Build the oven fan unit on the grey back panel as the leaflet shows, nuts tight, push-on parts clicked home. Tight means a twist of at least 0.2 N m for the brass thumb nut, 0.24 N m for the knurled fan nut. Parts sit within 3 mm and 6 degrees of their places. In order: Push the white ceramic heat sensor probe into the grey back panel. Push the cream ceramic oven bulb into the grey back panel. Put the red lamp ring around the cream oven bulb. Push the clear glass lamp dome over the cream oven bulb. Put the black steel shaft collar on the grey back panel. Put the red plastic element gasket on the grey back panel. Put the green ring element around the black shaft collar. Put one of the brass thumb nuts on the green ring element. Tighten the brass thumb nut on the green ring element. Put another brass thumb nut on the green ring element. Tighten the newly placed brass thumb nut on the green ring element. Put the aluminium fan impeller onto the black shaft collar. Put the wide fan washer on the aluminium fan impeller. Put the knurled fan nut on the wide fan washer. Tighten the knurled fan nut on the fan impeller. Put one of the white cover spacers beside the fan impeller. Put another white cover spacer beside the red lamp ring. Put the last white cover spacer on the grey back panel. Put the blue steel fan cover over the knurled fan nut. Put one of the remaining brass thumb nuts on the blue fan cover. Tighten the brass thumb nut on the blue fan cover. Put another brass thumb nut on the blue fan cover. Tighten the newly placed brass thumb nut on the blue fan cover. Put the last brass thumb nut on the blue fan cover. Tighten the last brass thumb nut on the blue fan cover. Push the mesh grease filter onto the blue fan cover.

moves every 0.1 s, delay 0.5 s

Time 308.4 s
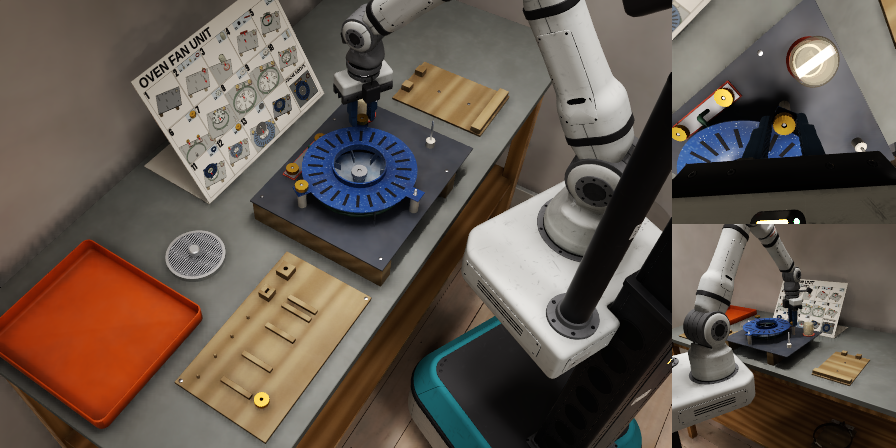C552 R517760521500600500579500561031e574639482

R500500500500440500500
R500500500500440500500
R500500500500439500500
R500500500500439500500
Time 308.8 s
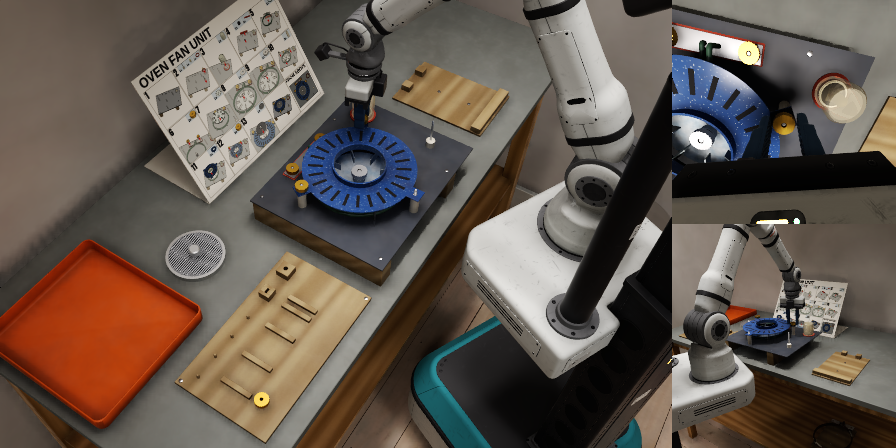C552 R517760521500600500498500600031e574639482

R500499500500440500500
R500500499500440500500
R500500500500440500500
R501500500500443500500
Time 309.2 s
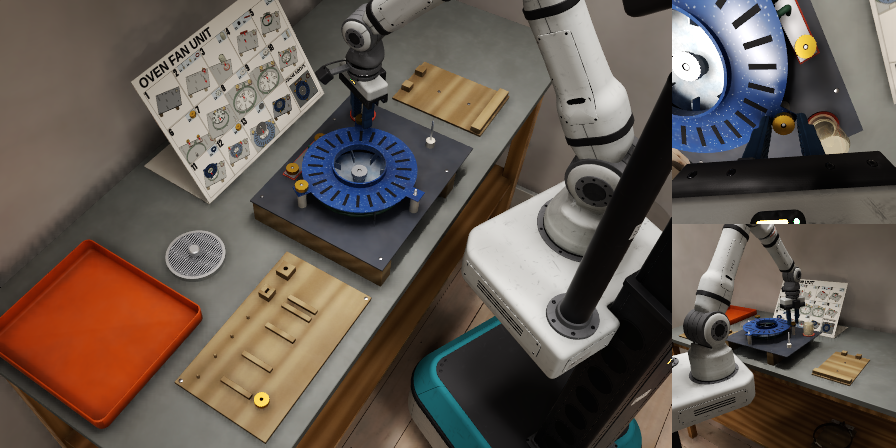C552 R517760521500600500432500573031e574639482

R501499500500462500500
hold
hold
hold
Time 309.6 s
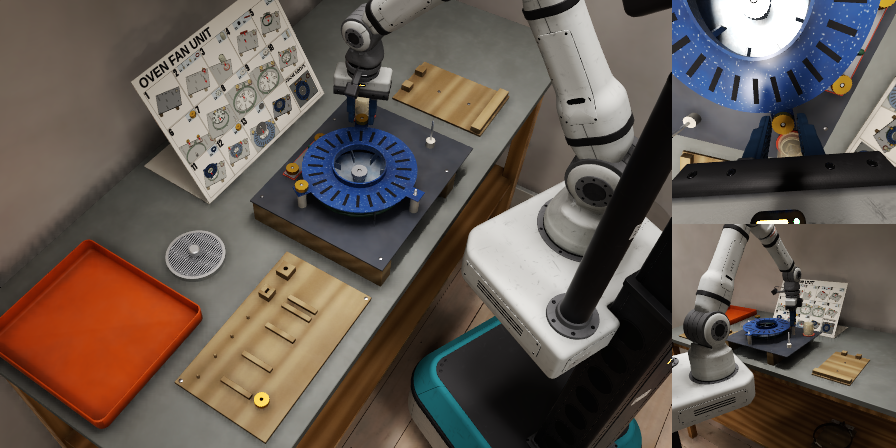C552 R517760521500600500401500489031e574639482

hold
R500500500500501501469
R500500500500505500500
R500500500500524500500
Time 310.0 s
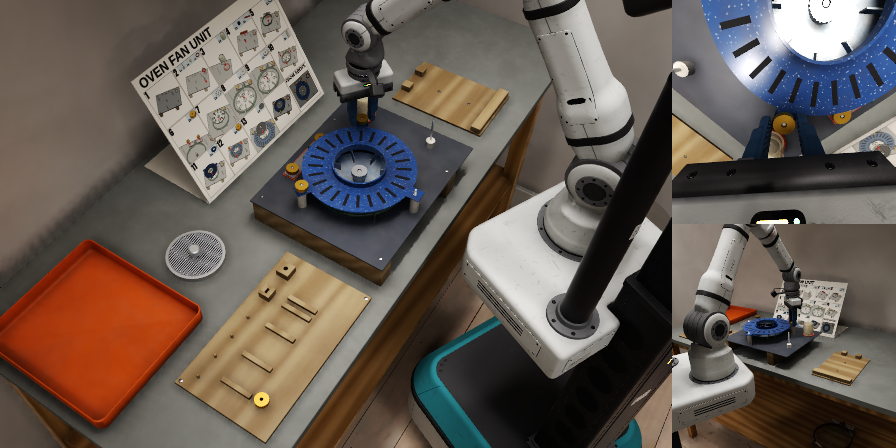C552 R517760521500600500406500467031e574639482

R500500500500545500500
R500500500500557500500
R500500500500560500500
R500500500500561500500
R500500500500561500500
R500500500500560500500
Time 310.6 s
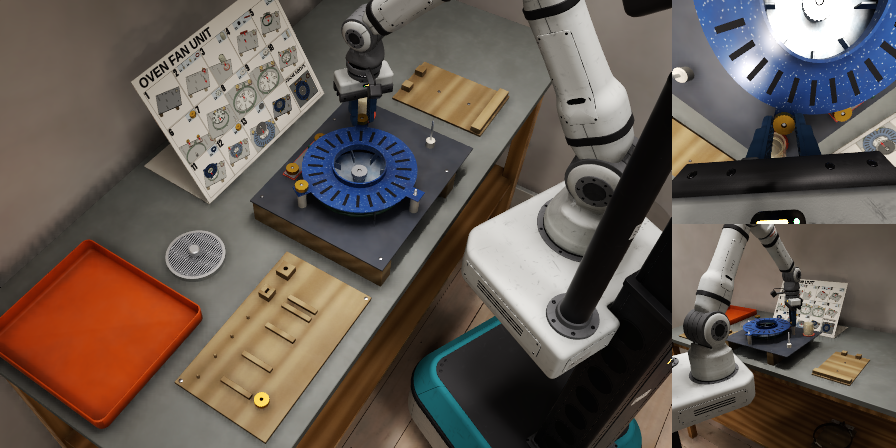C552 R517760521500600500401500487024e574639482

R500500500500560500500
R500499500500560500500
R500499500500561500500
R500499500500561500500
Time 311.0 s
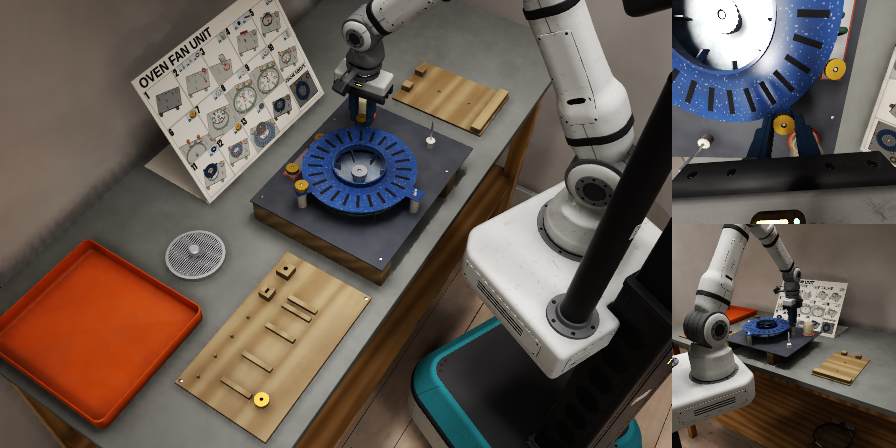C552 R517760521500600500423500564024e574639482

R500499500500560500500
R500499500500560500500
R500499500500560500500
R500499500500561500500
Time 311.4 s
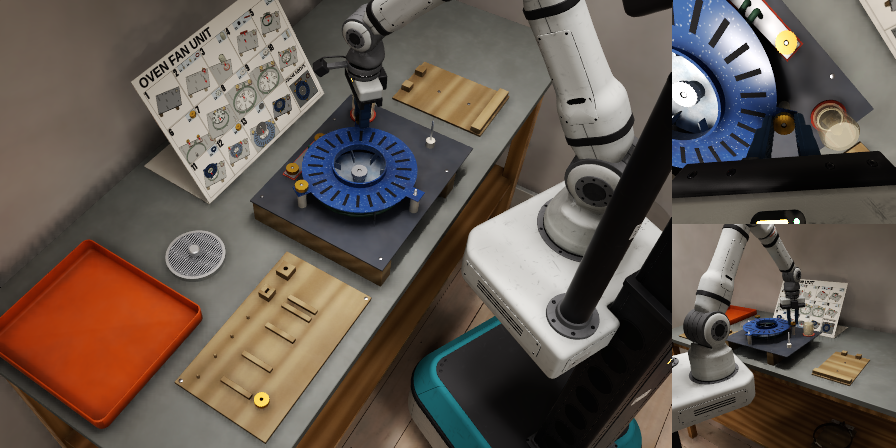C552 R517760521500600500495500600024e574639482

R500499500500561500500
R500499500500561500500
R500499500500560500500
R500499500500560500500
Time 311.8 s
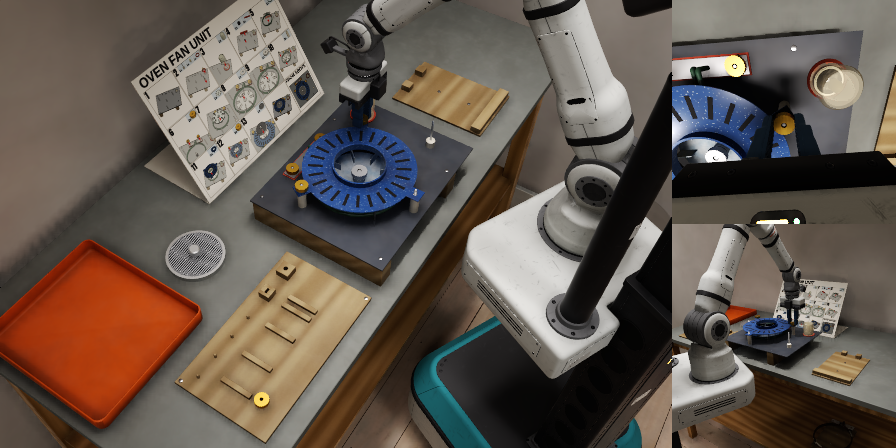C552 R517760521500600500571500571024e574639482

R500499500500560500500
R500499500500561500500
R500499500500561500500
R500499500500561500500
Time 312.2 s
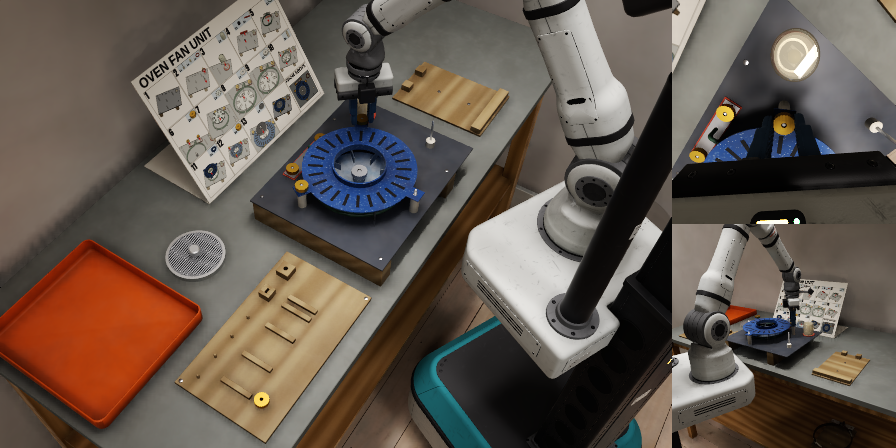C552 R517760521500600500600500495024e574639482

R500499500500560500500
R500499500500560500500
R500499500500557500500
R500499500500538500500
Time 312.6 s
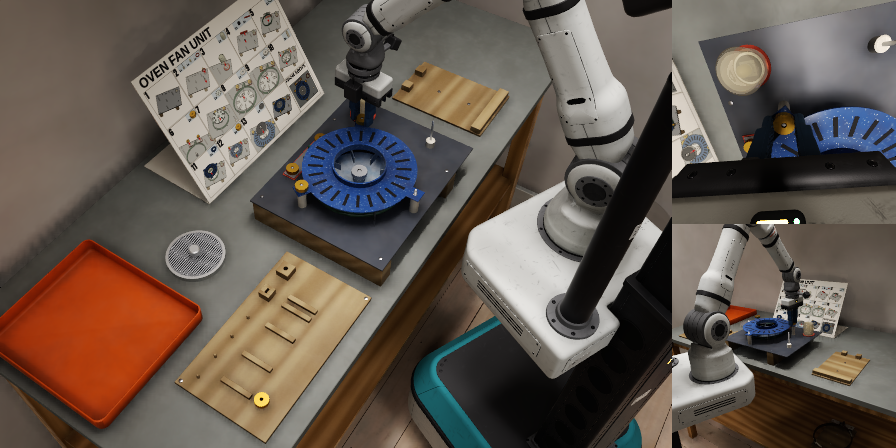C552 R517760521500600500563500422024e574639482

hold
hold
hold
R500499500500499500510
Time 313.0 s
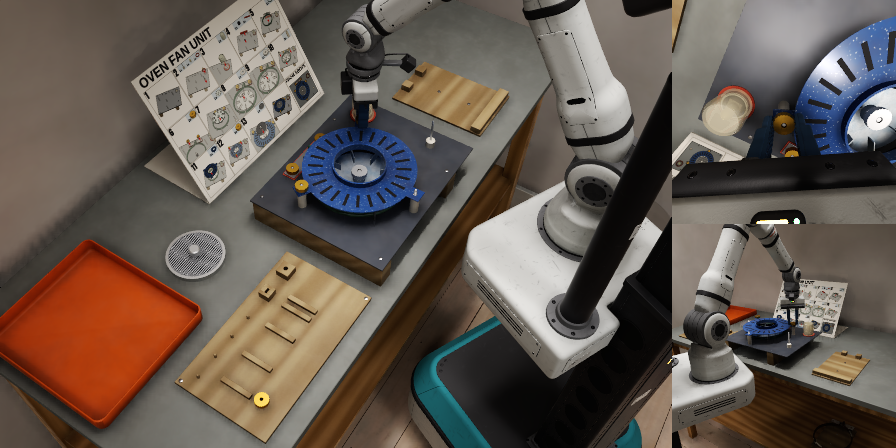C552 R517760521500600500485500401024e574639482

R500499500500495500507
R500499500500477500500
R500500500500457500500
R500500500500445500500
R500500500500442500500
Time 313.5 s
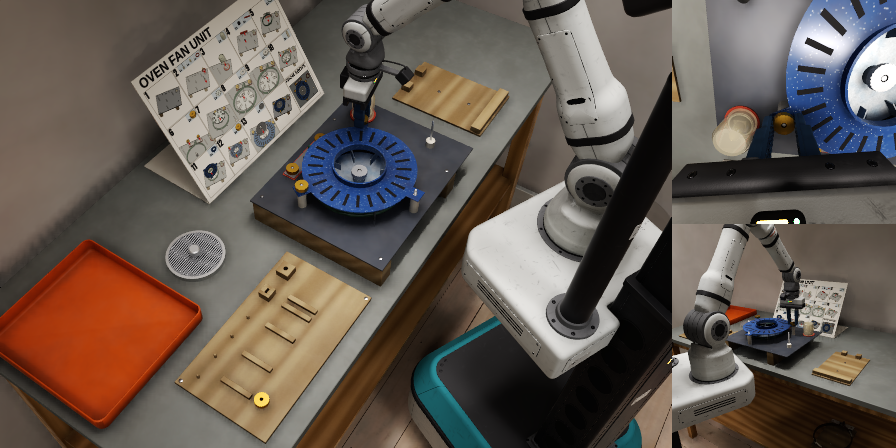C552 R517760521500600500463500407024e574639482

R500500500500441500500
R500500500500441500500
R500500500500442500500
R500499499500442500500
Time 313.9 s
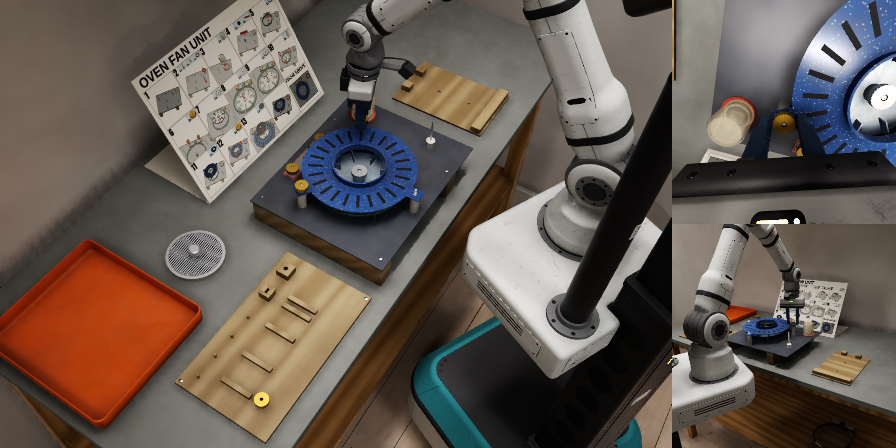C552 R517760521500600500501500400031e574639482

R500499499500442499500
R500500500500442499500
R500500500500442500500
R501500500500442500500
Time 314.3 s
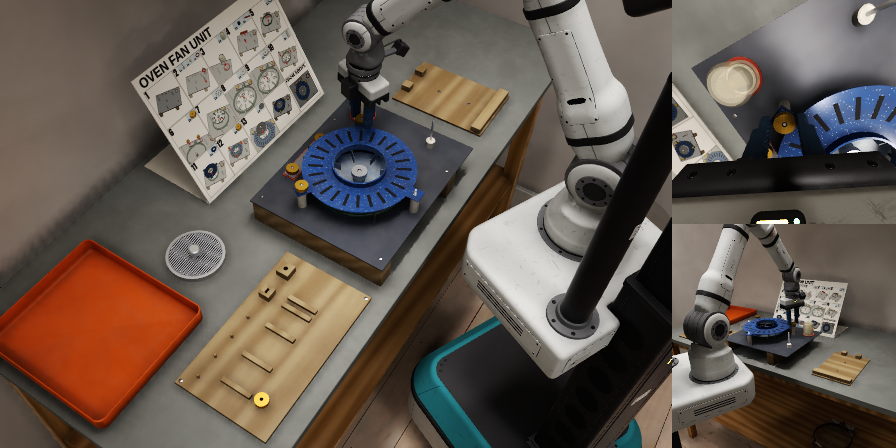C552 R517760521500600500573500432031e574639482

R501499500500441500500
R500500500500441500500
R500500500500442500500
R500500500500442499500
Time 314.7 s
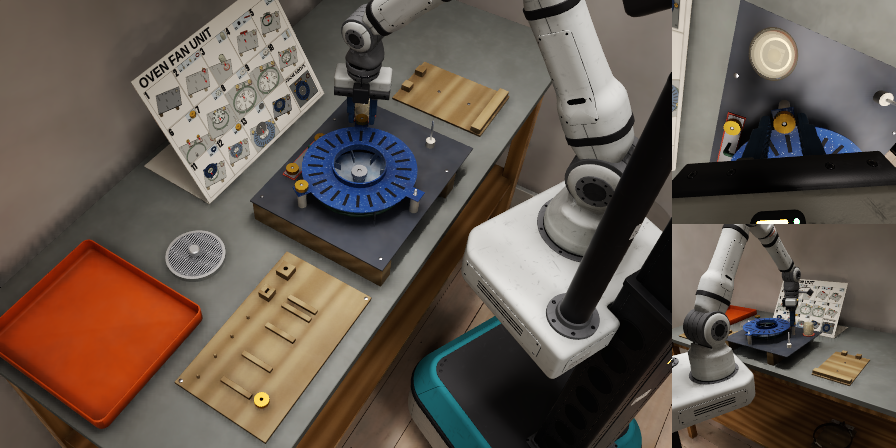C552 R517760521500600500599500515031e574639482

R500499500500442499500
R500500500500442500500
R500500500500442500500
R500500500500441500500
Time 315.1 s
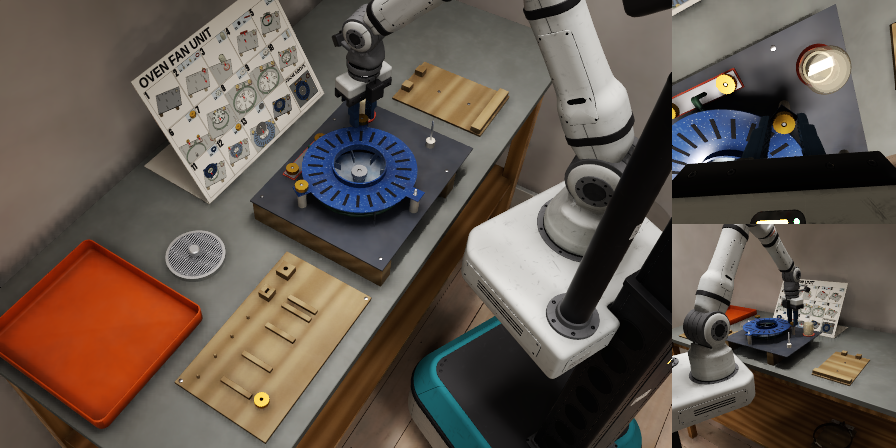C552 R517760521500600500565500576031e574639482

R500500500500441500500
R500500500500442500500
R500499500500442500500
R500499500500442500500
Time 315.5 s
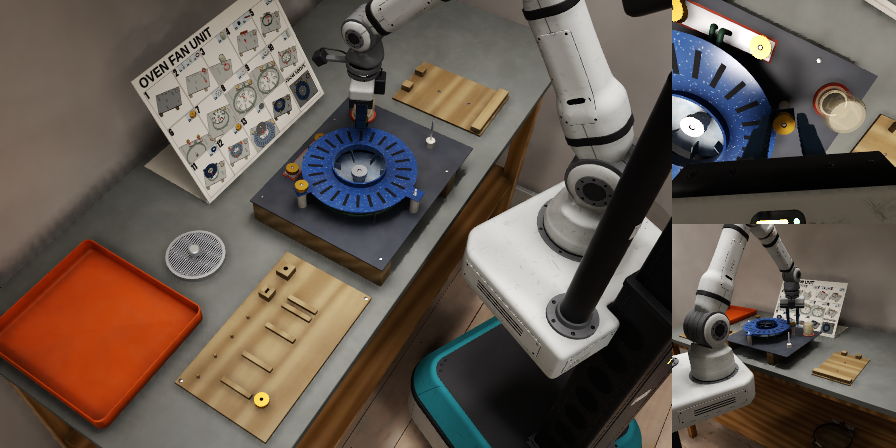C552 R517760521500600500491500600031e574639482

R500500500500442500500
R501500500500442500500
R500500500500442500500
R500500500500445500500
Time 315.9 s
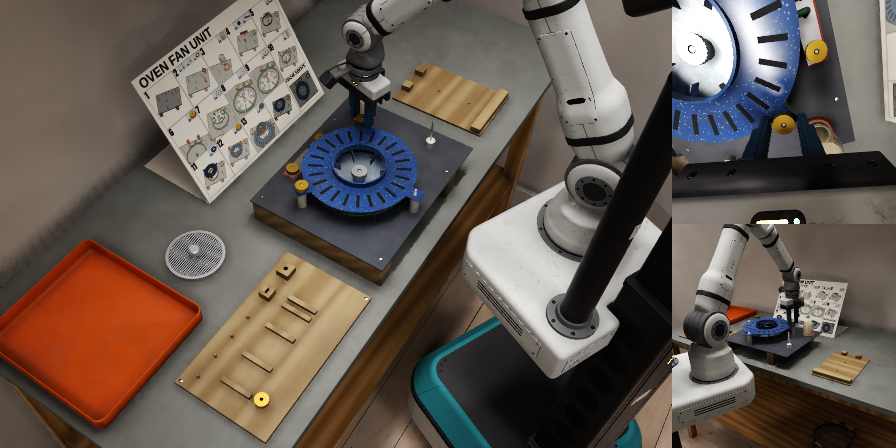C552 R517760521500600500422500562031e574639482

R500500500500464500500
R500500499500485500500
hold
hold
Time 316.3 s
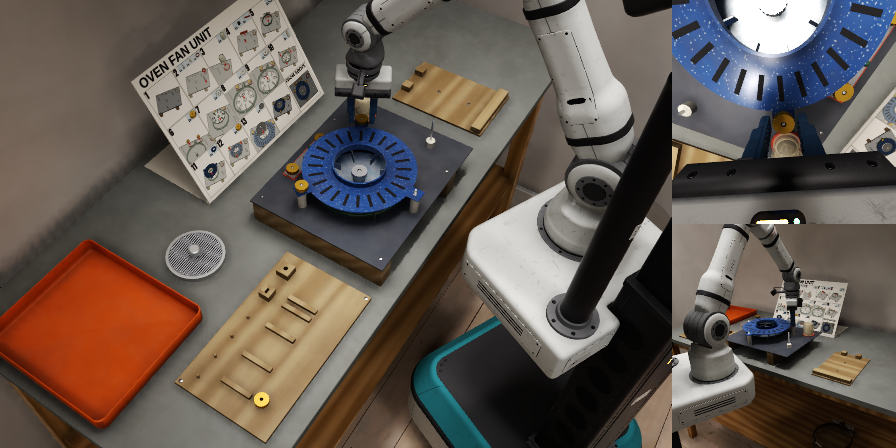C552 R517760521500600500403500477031e574639482

R500499500500500500500
R500499501500500500469
R500500500500501500500
R500500500500513500500
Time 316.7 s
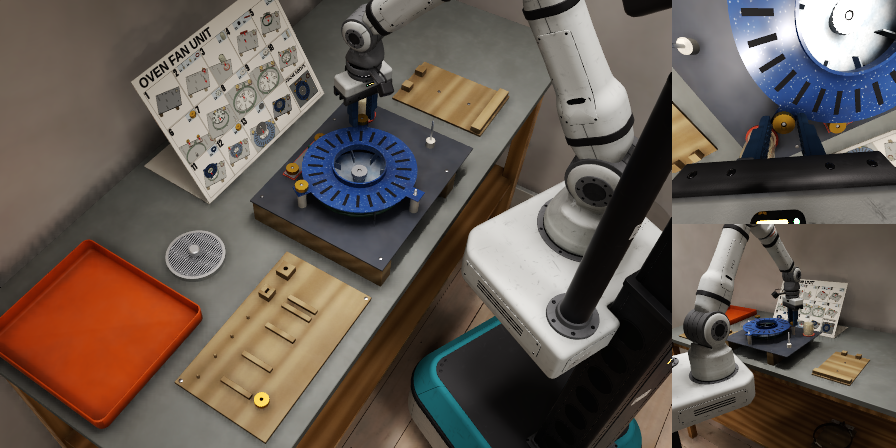C552 R517760521500600500415500447031e574639482

R500500499500533500500
R500500499500550500500
R500500499500556500500
R500500499500557500500
R500500499500557500500
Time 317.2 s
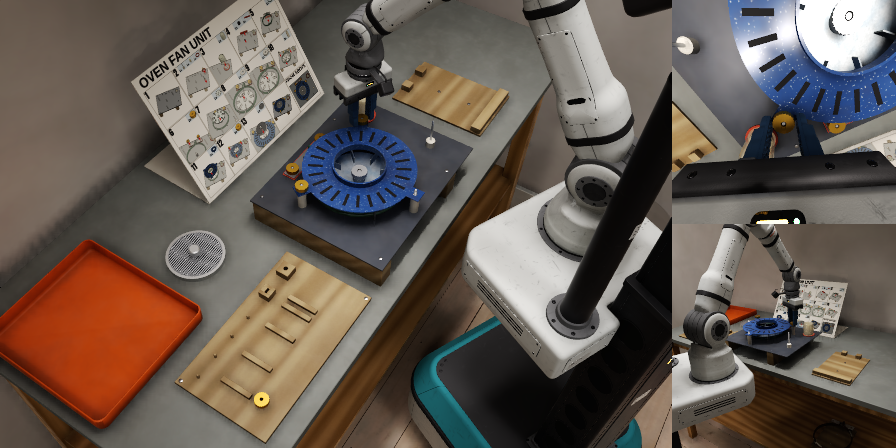C552 R517760521500600500414500448025e574639482

R500500499500558500500
R499500499500558500500
R499500499500558500500
R499500499500557500500
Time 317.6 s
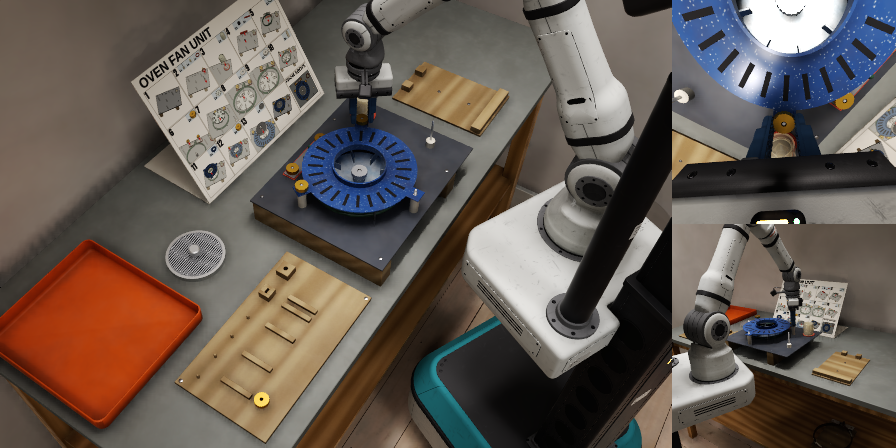C552 R517760521500600500402500521025e574639482

R499500500500557500500
R499500500500557500500
R499500500500558500500
R499500500500558500500
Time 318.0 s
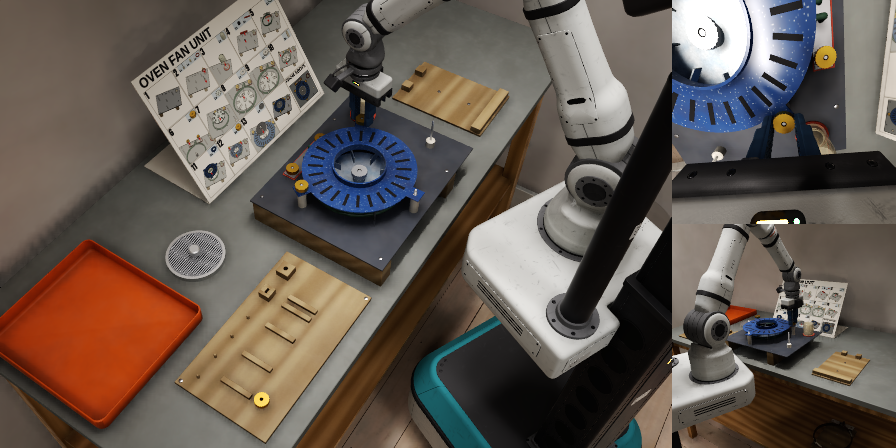C552 R517760521500600500438500579025e574639482

R499500500501558500500
R499500500501557500500
R499500500501557500500
R499500500500557500500
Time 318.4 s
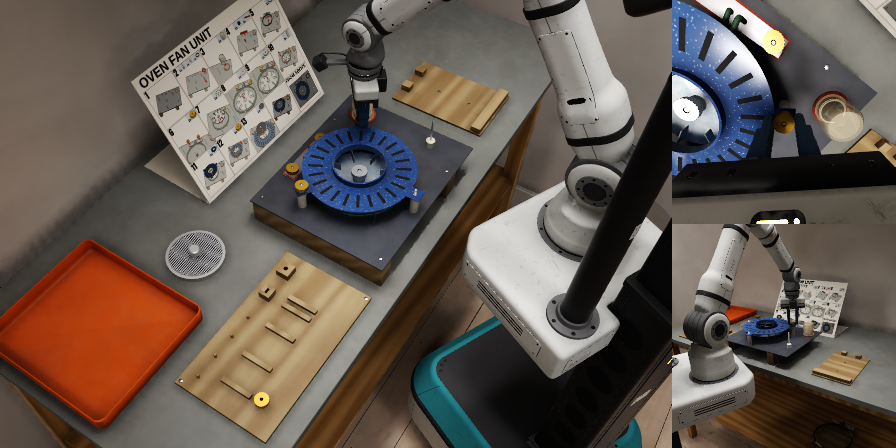C552 R517760521500600500511500599025e574639482

R499500501500557500500
R499500501500557500500
R500500501501557500500
R500500500501558500500
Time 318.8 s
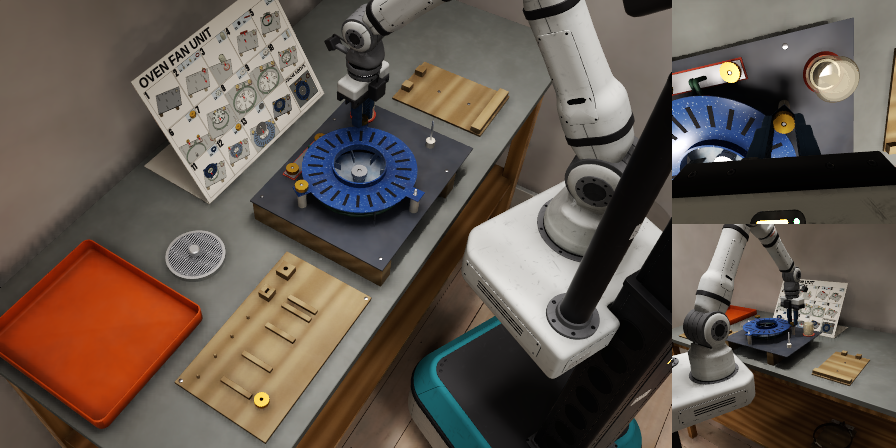C552 R517760521500600500579500562025e574639482

R500500499500557501500
R499499499500557501500
R499499500500546500500
R500499500500526500500
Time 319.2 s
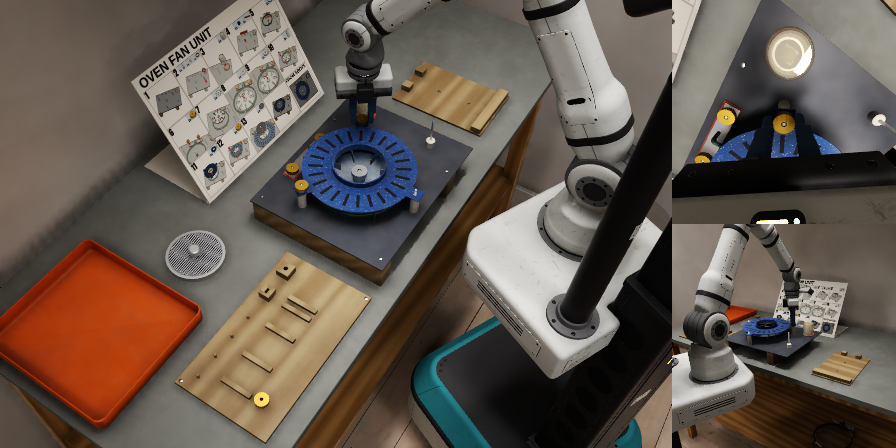C552 R517760521501600500598499478024e574639482

hold
R500500500
hold
hold
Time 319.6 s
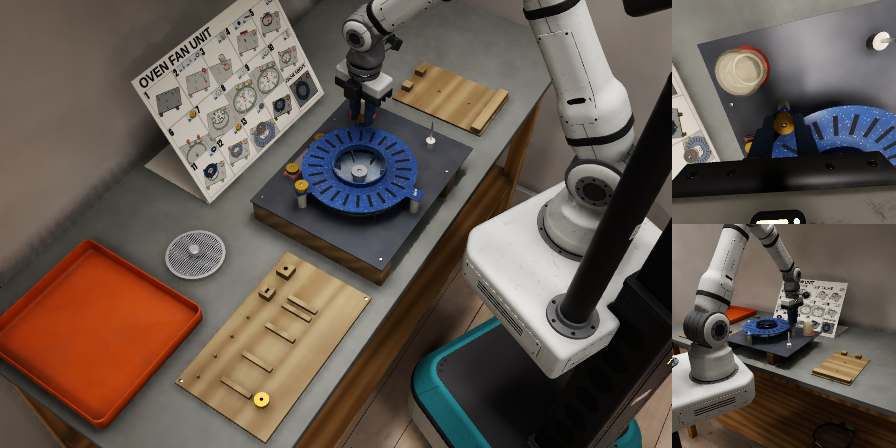C552 R517760521500600500563500422025e574639482

hold
hold
R500501500
hold
hold
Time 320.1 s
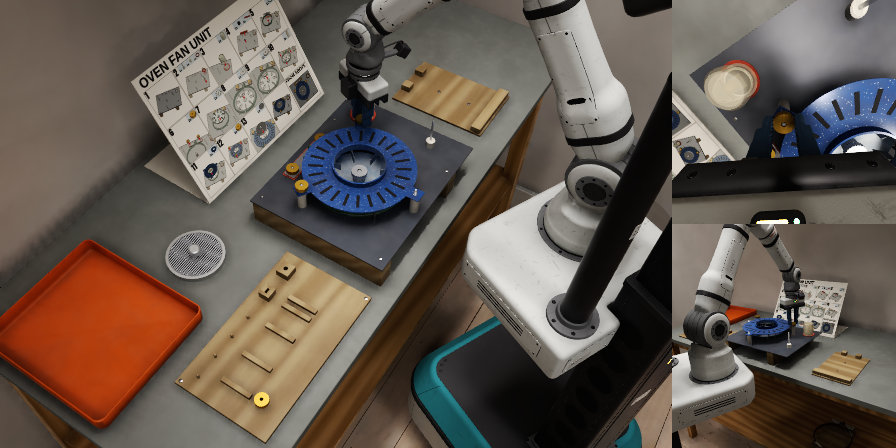C552 R517760521500600500552500415025e574639482

R500501500500508500500
R500501500500514500500
R500501500500512500500
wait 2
R500500500500501500510
R500500500500501500509
hold
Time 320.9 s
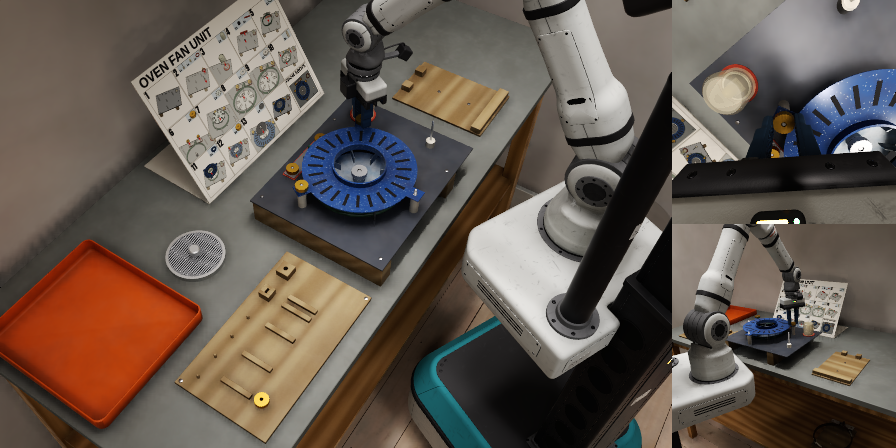C552 R517760521500600500542500409025e574639482

hold
hold
R500500500
hold
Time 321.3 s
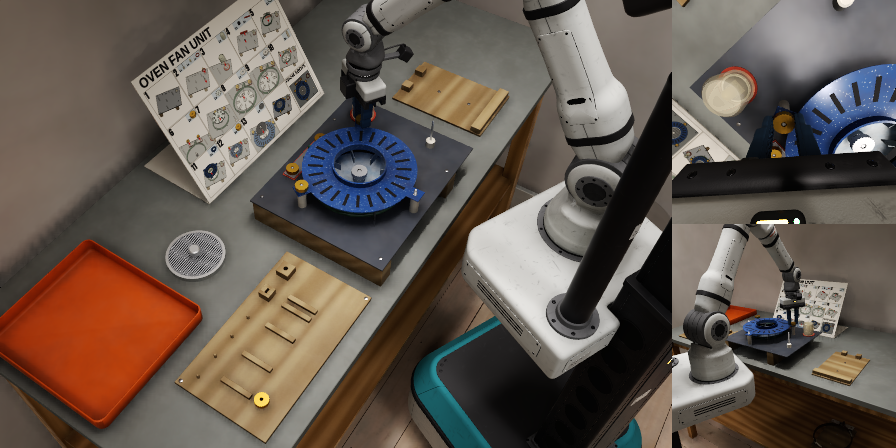C552 R517760521500600500541500409033e574639482

hold
R499489497
R498479492500500500504
R494473478500499500500
R490476464500497500500
R486483454500490500500
R485490451500483500500
R486497451500479499500
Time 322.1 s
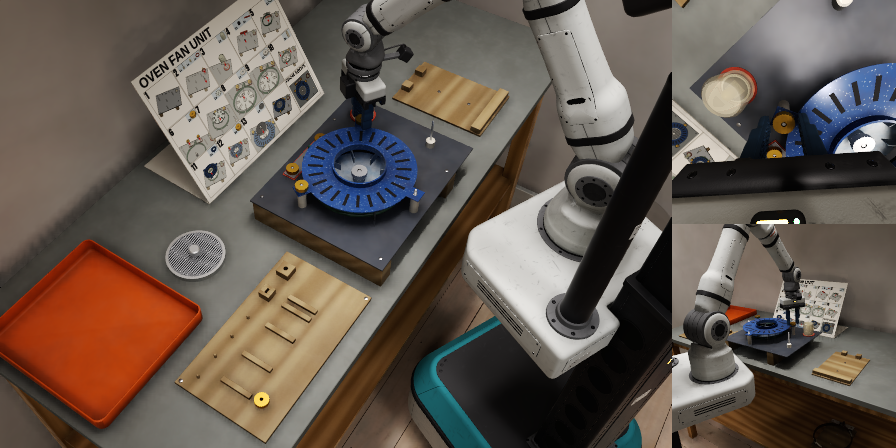C552 R516756520500600500540500408034e576637480

R486500451500479500500
R486503450499479500500
R485504451499479500500
R485505451499479500500
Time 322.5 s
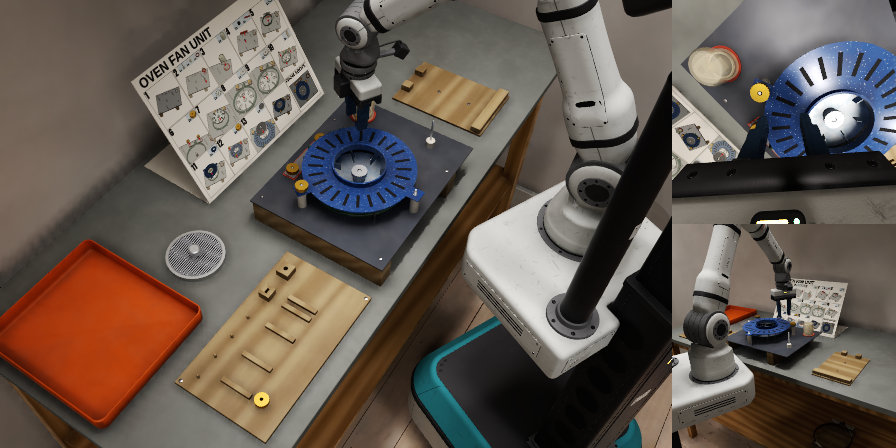C552 R512749506500600500548500412038e578634471

R485506451500478500500
R486507451500478500500
R485508452499479500500
R485510452499479500500
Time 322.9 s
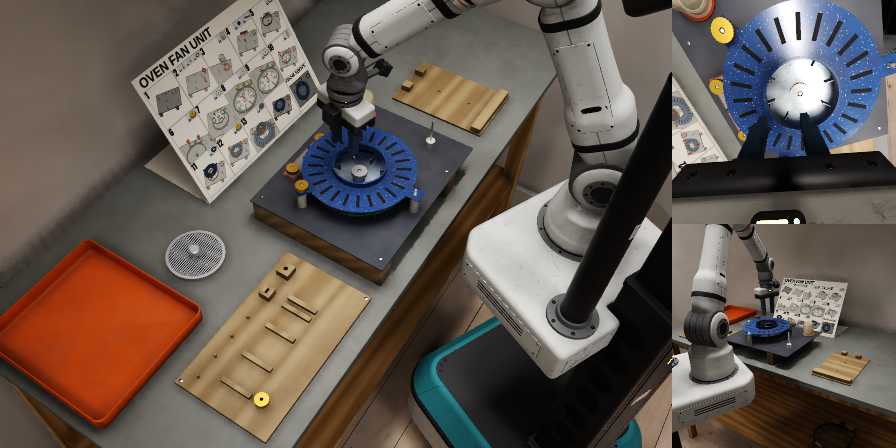C552 R505750484500600500574500433038e576634464

R485510452499479500500
R485510451500479500500
R485510452499479500500
R486511452499479501500
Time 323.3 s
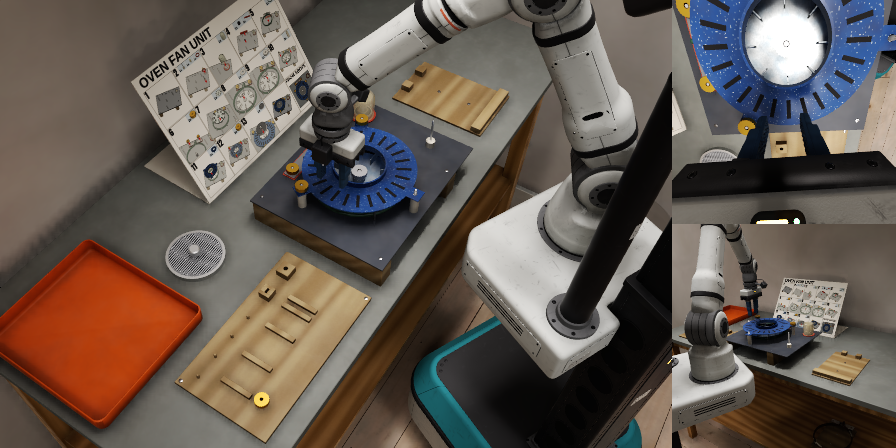C552 R499752467500600501589500454038e571636457

R486512453499479501500
R486513452500479500500
R485513452500479500500
R485513452499479500500
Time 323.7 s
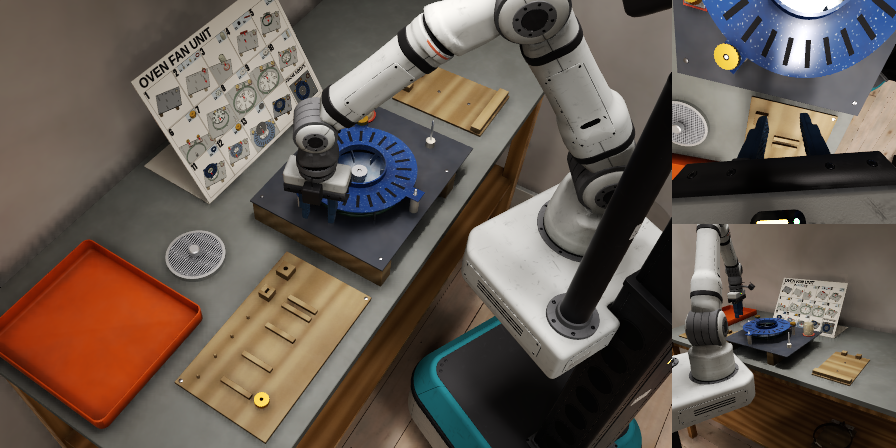C552 R493756447501600501598500482038e564639449

R486513453499479500500
R486514453500479500500
R486515453500479500500
R486516453499479501500
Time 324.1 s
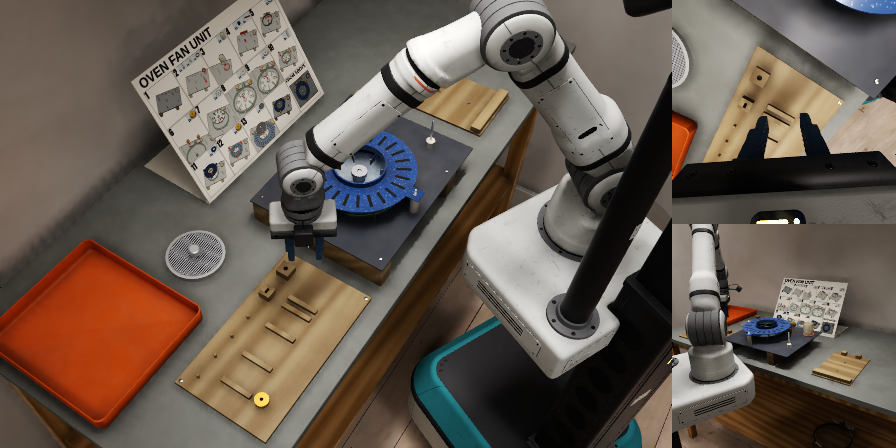C552 R486762426500600501599499515038e557645440

R486516454499478501500
R486517454499479500500
R486517454500479500500
R487517458500481500500
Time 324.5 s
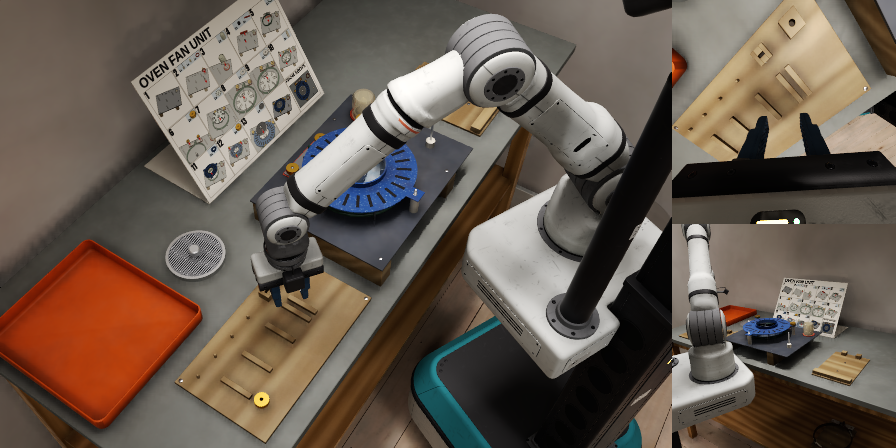C552 R480767407501600501590499543038e551653430

R489516463500483501500
R492514472499489500500
R494511480499494500500
R496506490
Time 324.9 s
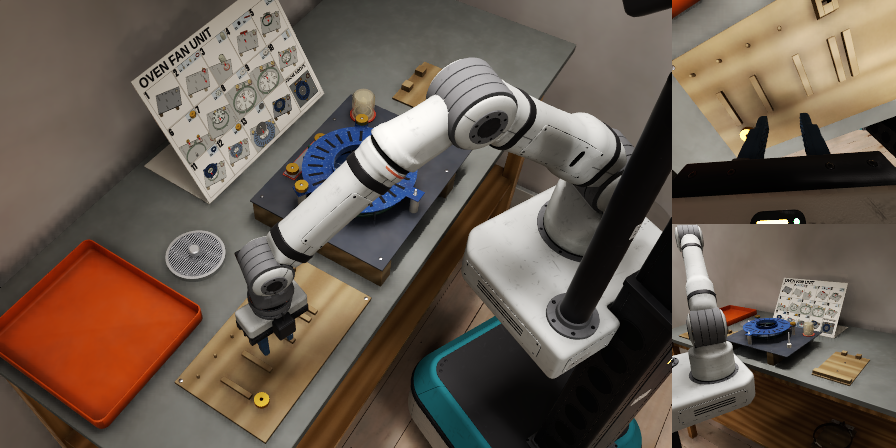C552 R475773391500600500576500565038e544664420

R499502496
hold
hold
hold
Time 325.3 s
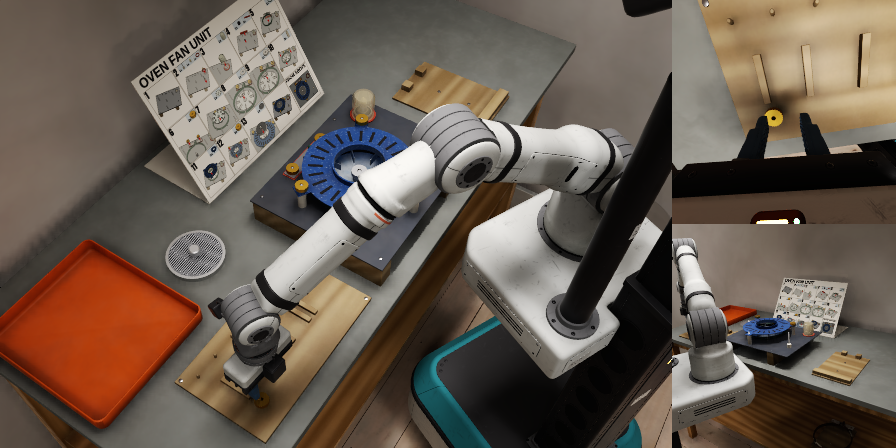C552 R470780377501600500561499579038e541673413

R500506500
R500513500
R500517500
R499513500
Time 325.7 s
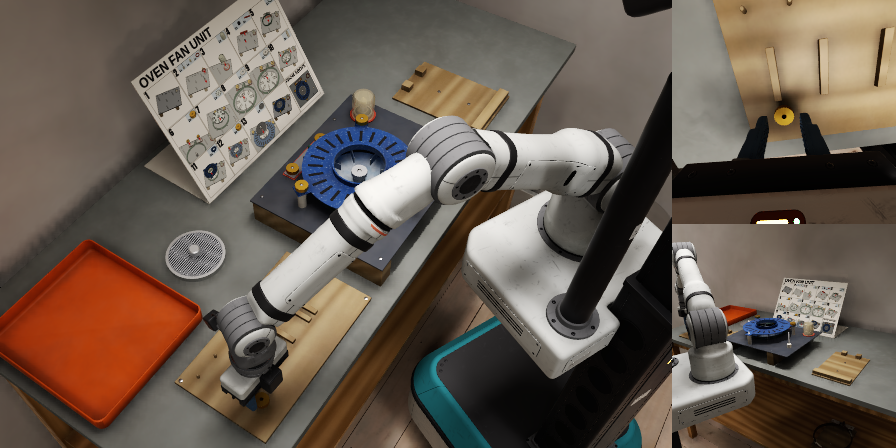C552 R470781376500600500561500580038e541674412

R500508500
hold
hold
R500499500500500500475
